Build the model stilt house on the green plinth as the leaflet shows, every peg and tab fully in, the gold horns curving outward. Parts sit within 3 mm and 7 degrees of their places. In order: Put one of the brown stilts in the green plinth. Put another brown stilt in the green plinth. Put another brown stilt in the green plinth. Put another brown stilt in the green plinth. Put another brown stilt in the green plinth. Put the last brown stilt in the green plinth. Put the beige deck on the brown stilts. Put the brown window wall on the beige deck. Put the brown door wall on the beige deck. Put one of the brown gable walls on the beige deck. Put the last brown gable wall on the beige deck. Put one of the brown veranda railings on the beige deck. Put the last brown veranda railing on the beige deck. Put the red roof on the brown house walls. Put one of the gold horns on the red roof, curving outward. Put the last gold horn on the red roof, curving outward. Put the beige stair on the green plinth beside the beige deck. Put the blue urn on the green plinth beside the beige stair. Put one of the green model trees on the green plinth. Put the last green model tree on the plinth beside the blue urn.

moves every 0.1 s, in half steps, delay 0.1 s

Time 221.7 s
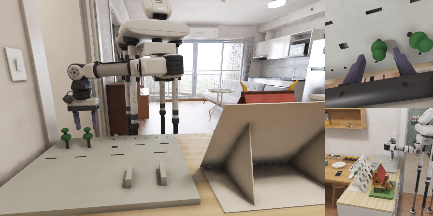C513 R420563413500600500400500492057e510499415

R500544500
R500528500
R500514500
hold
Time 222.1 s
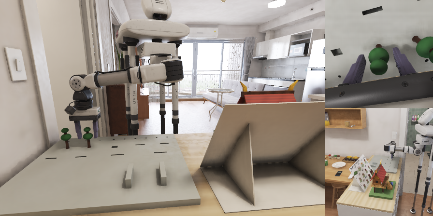C513 R420571413500600500400500492057e509501415

hold
R500500500500500500477
hold
hold
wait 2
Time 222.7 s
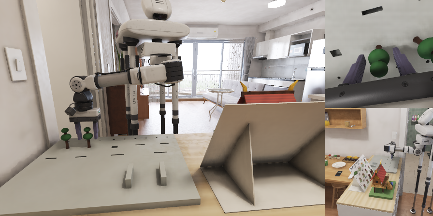C513 R420572413500600500400500492043e509501415

hold
hold
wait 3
R500482500
R500464500
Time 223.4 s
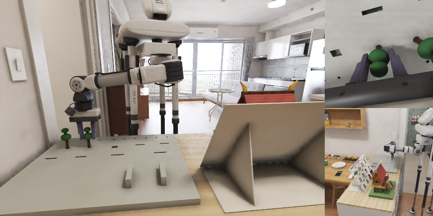C513 R420571413500600500400500492039e509501415

R508446502
R521436507
R556442514e559466513
R592456521e591468523
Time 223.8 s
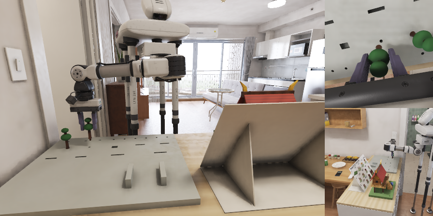C513 R425559414500600500400500492039e516495416

R613474526e613480534
R623488529e620492545
R625494530e621496556
R624496532e617494567
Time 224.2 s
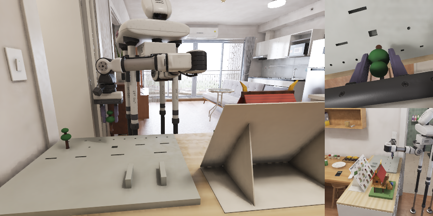C513 R450555420500600500400500492039e541492426

R624496532
R625496530
R625496530e611502605
R626496532e604502620
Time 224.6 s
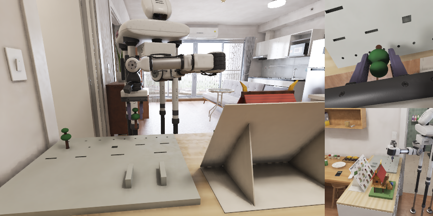C513 R476554426499600500400499492039e565493445

R627494530e594504631
R625496530e583510640
R625496530e568510648
R624496532e553512654
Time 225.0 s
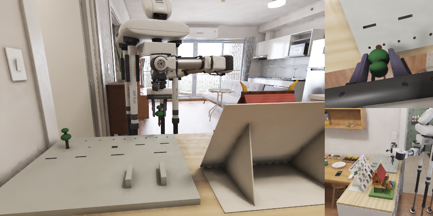C513 R499553431499600500400499492039e580494466

R624494532e537516653
R624494532e521514650
R625494530e508514643
R625494530e496512631
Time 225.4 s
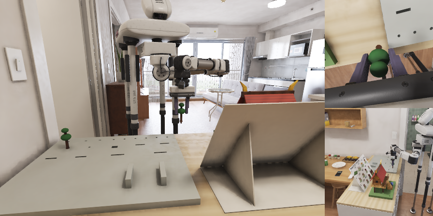C513 R528551439499600500400499492039e589498507

R625494530e487512618
R625494530e481508603
R625494530e479508592
R625494530e478506575
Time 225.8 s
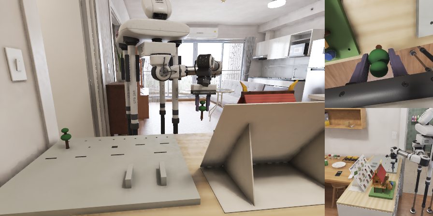C513 R551550444499600500400499492039e586500525

R626494528e480506555
R625494523e484500543
R625496522
R626496520
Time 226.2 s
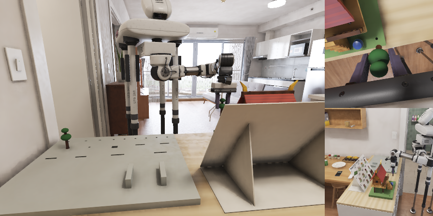C513 R581549450499600500400499492039e582501540

R627494518e498500506
R627494516e503490490
R627494511e507490483
R625498509e511496472
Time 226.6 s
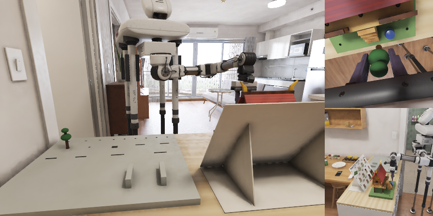C513 R608548454498600500400499492039e582501539

R626506507e514496464
R619526509e515508459
R597550504
R568576503
